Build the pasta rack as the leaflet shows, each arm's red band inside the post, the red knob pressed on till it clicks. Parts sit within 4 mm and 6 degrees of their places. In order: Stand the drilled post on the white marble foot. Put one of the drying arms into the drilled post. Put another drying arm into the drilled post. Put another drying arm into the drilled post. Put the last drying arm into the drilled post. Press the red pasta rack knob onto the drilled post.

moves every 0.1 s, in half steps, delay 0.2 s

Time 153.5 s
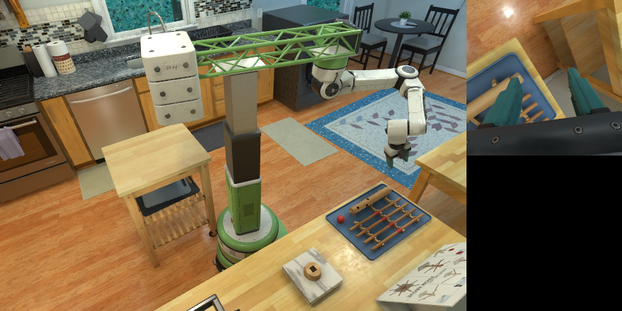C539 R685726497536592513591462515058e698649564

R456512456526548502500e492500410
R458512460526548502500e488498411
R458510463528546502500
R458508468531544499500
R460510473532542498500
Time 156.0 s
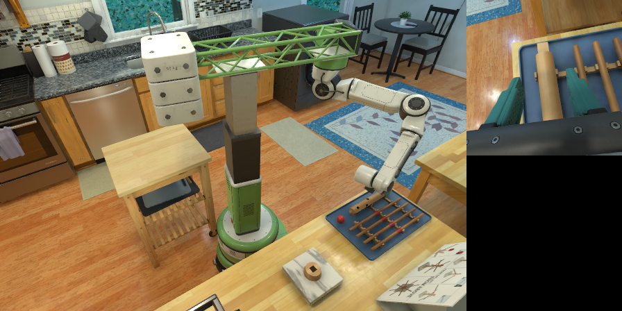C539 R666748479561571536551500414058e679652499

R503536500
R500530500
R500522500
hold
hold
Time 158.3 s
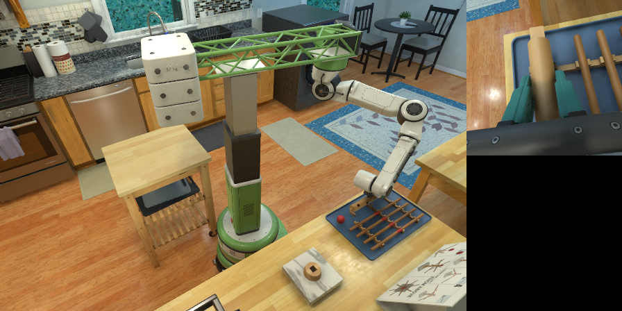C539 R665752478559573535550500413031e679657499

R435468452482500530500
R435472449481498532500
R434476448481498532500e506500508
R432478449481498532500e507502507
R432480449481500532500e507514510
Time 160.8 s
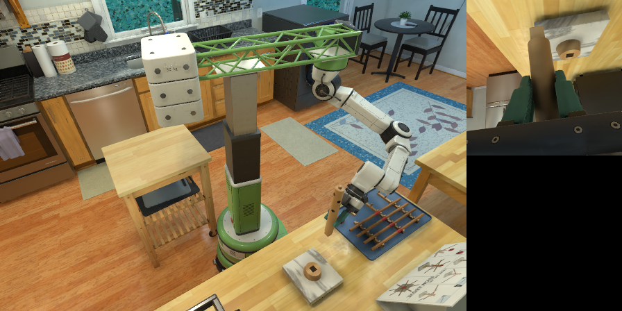C539 R585726417441571461555500416031e673687503

hold
R493500490
R482500475
R469498451
R457498432e450486439
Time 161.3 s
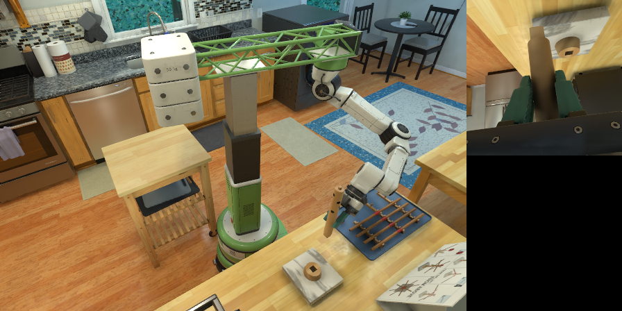C539 R584726415440570461554500416031e672687502

R450498419
R448496415
R450496419
R454498426
R465506444
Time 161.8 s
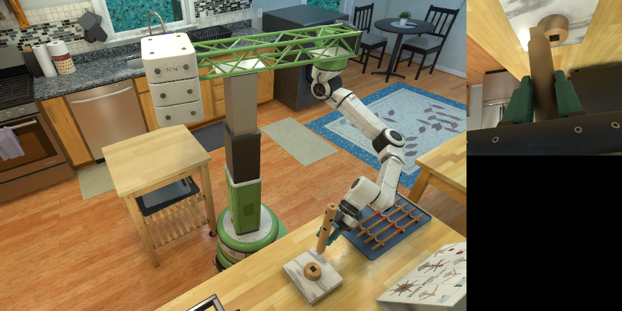C539 R572725396440571462554501416031e658685487

R476512461499498499500
R488516478
R494518492
R499512499
hold
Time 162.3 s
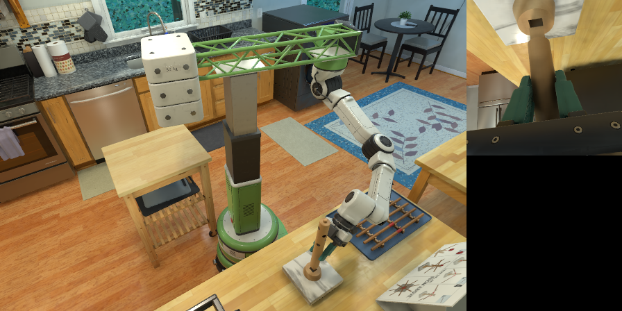C539 R565729385441571461555500416031e643685478

hold
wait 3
R500502500
R500508500
R499510501
R500510503
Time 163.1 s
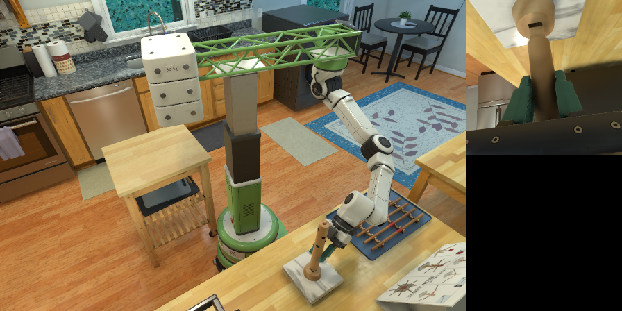C539 R565731384441571461555500416031e642686478

R501510501e501502501
R500512500e500502500
R500512500e497504500
R500510500e497504500
R500508500
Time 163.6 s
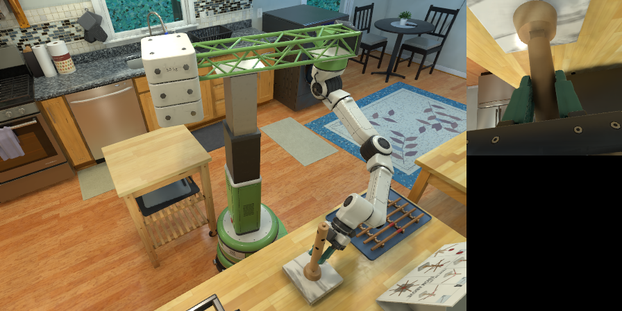C539 R565734385441571461555500416031e642687478

R500510500
R500510500
R500510500
R500510500
R500510500
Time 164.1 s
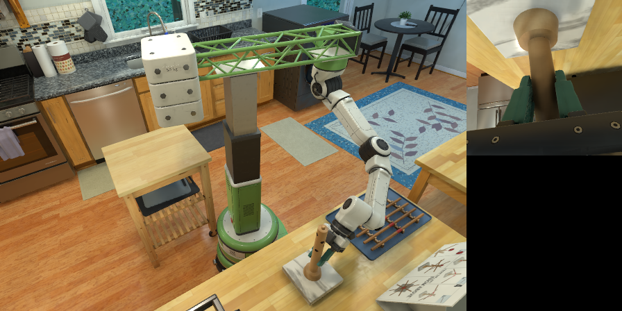C539 R565737385441571461555500416031e641689478

hold
R500498500
hold
R500500500500500500500
hold
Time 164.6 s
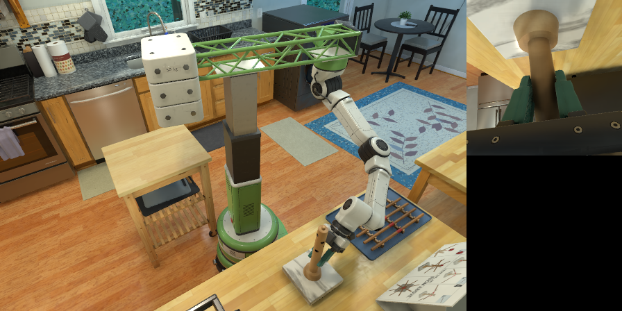C539 R565737385441571461555500416031e641689478

hold
hold
R500500500500500500525
hold
hold
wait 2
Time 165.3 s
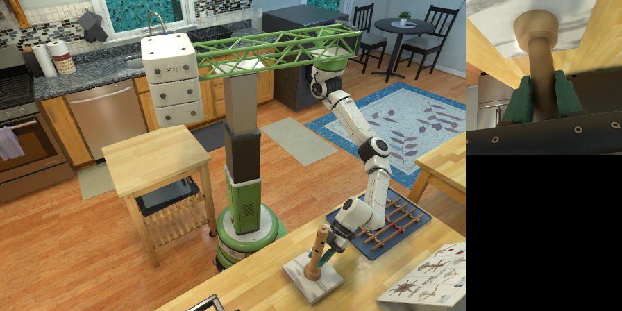C539 R565737385441570461555500416033e641689479

hold
hold
hold
R513500510
R530500520
R555500535
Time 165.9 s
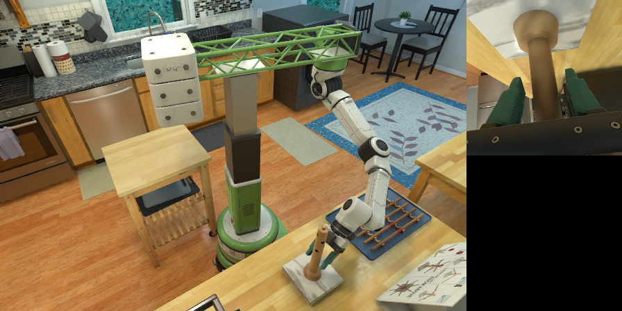C539 R565737384441570461555500416056e641689479

R573500548
R586500554501500499500e576508556
R589504557e574506562
R589504560501502499500e568510568
R589506563e561514572
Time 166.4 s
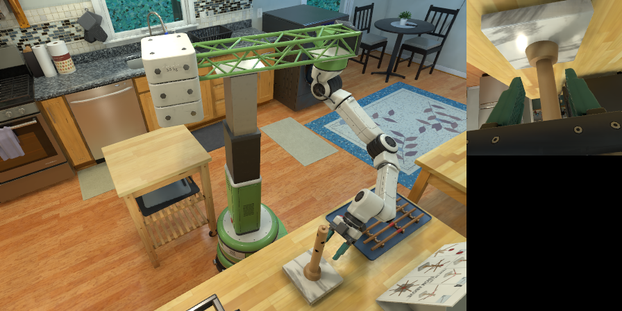C539 R581737395441571461555500417056e656692489

R588504564e557514576
R585504567501502499469e553512578
R584506569e547512578
R584506569503504500500e540510580
R587504569e534508580
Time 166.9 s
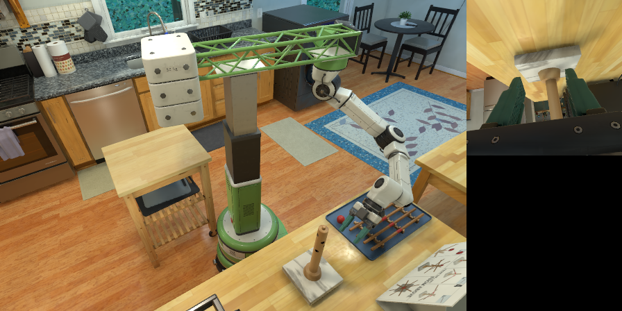C539 R607738414442572462554499416056e675696514

R587504569501502499500e532506580
R584506569501502499500e526506580
R584506569501504499500e523502577
R584506569e519500576
R587506569501502499500
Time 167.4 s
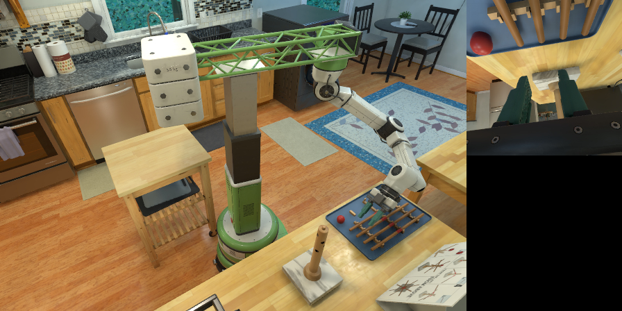C539 R628740430442572463553500415034e682698532

R585504567
R584506569501502499500
R584506569e509490561
R581508566503502500500
R571510556503502497500
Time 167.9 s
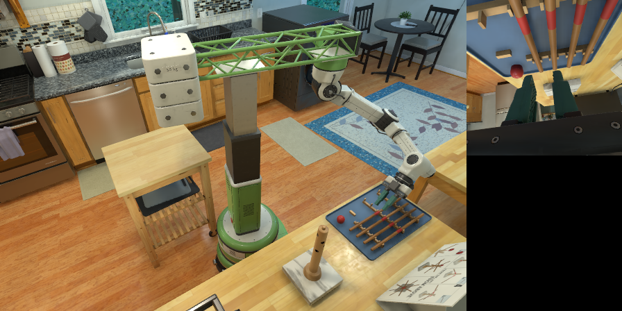C539 R651741449442573464552499414025e685699552

R558510544501502499500
R538512530
R519514515
R506510506
R501504501
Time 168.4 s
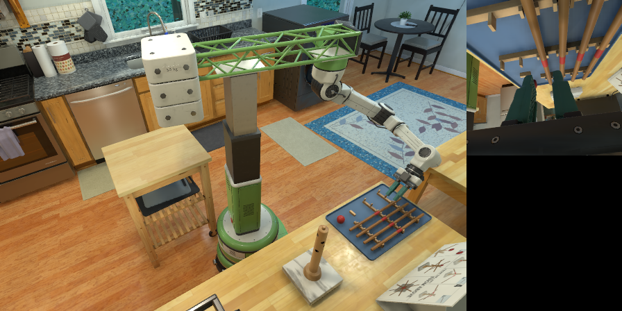C539 R668744463442574466551500414025e686698564

hold
hold
R500512500
R500528500e498504496
R500540497e494510494
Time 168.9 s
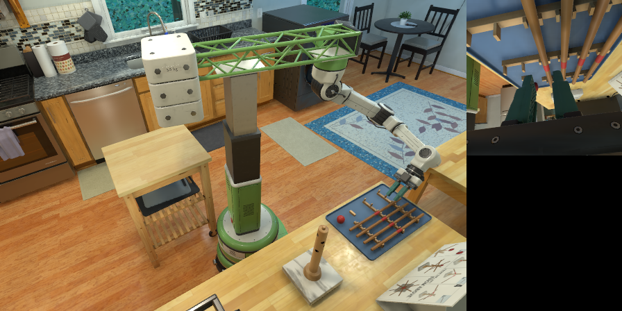C539 R669746463442574466550500414025e686698564

R500542497
R500544500
R500540500
R500532500
R500522500
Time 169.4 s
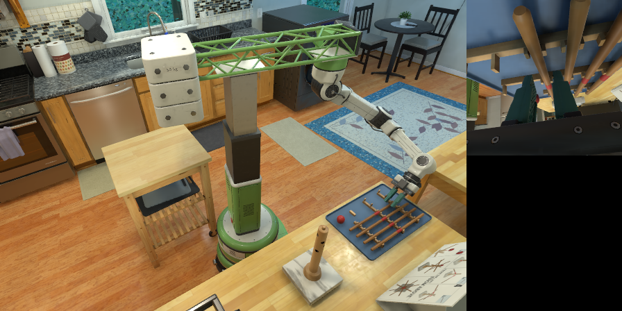C539 R669757463442574466550500414025e683702562

R500512500
hold
hold
R500498500500500500475
hold
hold
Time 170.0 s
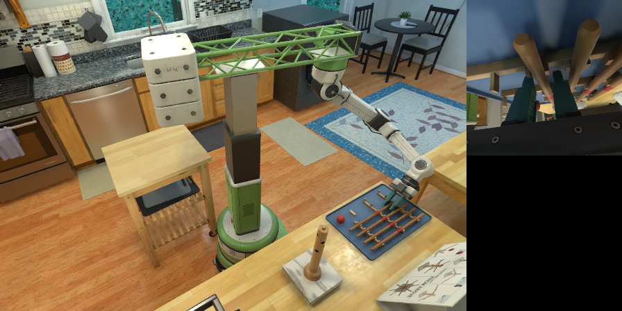C539 R669761463442574466550500414025e682704562

R500500500
hold
hold
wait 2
R499484499
R494466497
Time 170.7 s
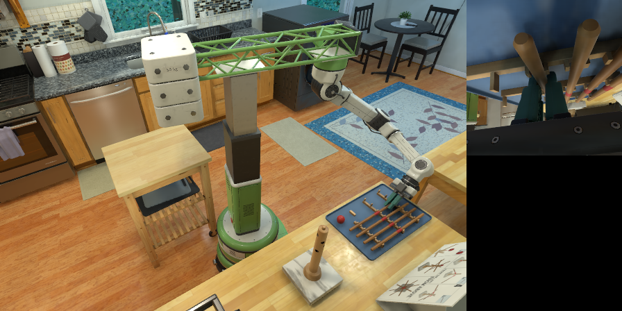C539 R669761463442574466550500414011e682704562

R476446491501496499500e514476511
R454434484501492499500e516474510
R433432475500488500500e511482505
R419436469500486500500e508486497
R413440467500486500500e510486484
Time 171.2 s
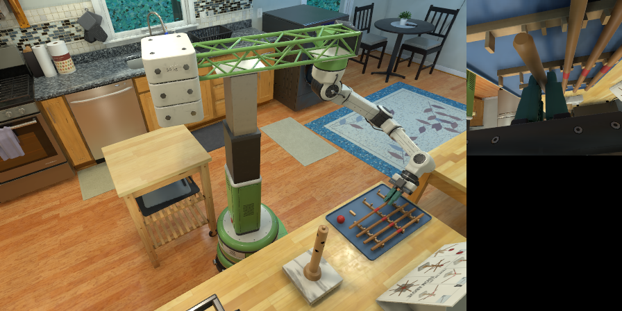C539 R664750461444575465553500415011e684700563

R413442467500484500500e511484477
R412444468500484500500e513480466
R412444468500484500500
R413446467503484500500
R413444467503484500500
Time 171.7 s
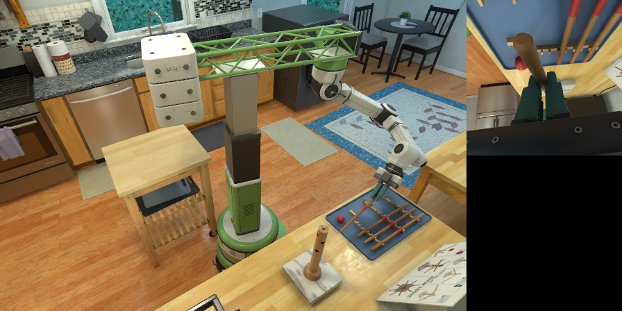C539 R639733452451576457566500425011e688694555

R412444468500484500500
R414446468500484500500
R426454471500486500500e497468419
R439462475500490500500
R457476481500494500500
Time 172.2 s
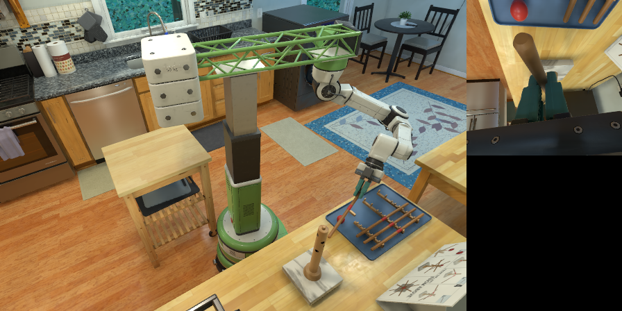C539 R615718443458577451576500435011e689686534

R474488486
R488494492
hold
hold
hold
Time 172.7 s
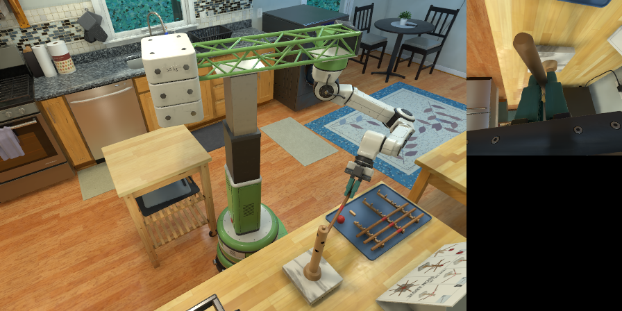C539 R607714439460577450579500438011e687684526

R500500500500498500500
R497500497
R496498496
R493498493
R494500492
R493500490
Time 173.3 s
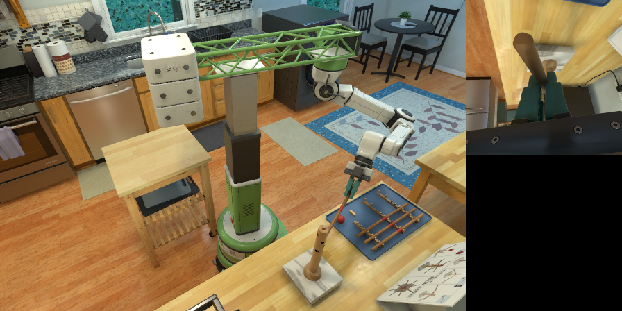C539 R607714438461577449579500439011e687684525

R493500490
R493500493
R493500493
R493500490
R493500490
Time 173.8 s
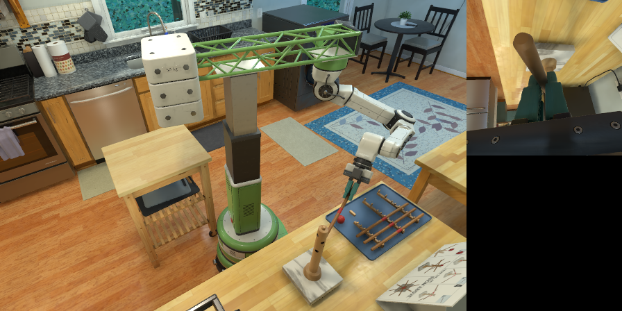C539 R605714436461577449579500439011e686684522

R494500492
R494500492
R491500492
R493498493
hold
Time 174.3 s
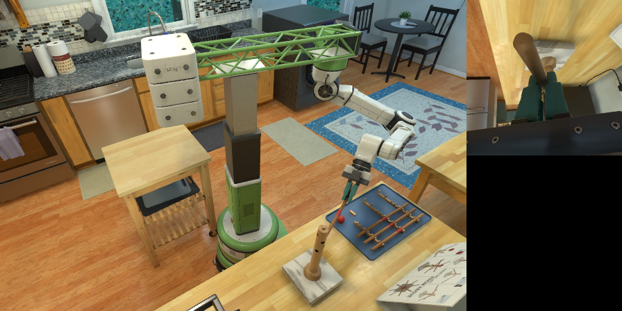C539 R603714434461577449579500439011e685684519

hold
hold
R496500493
R488500486
R477500472
R468502461
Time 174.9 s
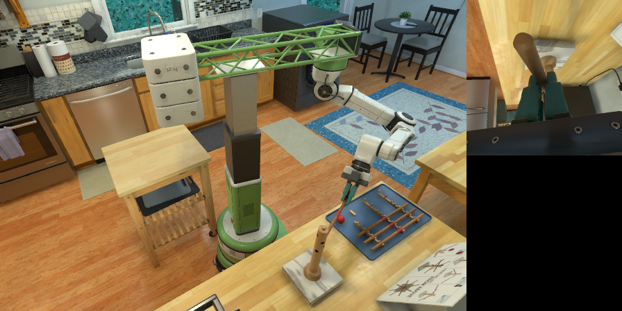C539 R602714432461577449579500439011e683684516

R465502453e473492450
R463502451e470488447
R462502450
R461502451
R461502451
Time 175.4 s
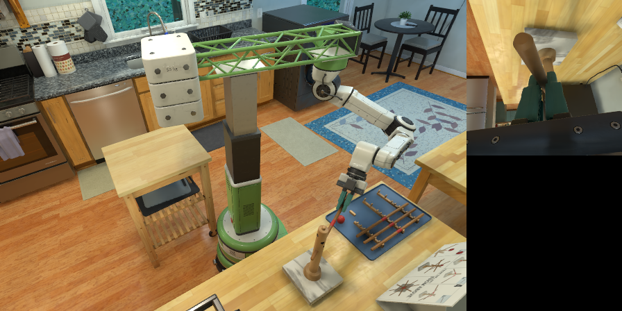C539 R594715422461577450579500439011e678682506

R462502450
R462502450
R462502453
R468500461
R475500468e474488472
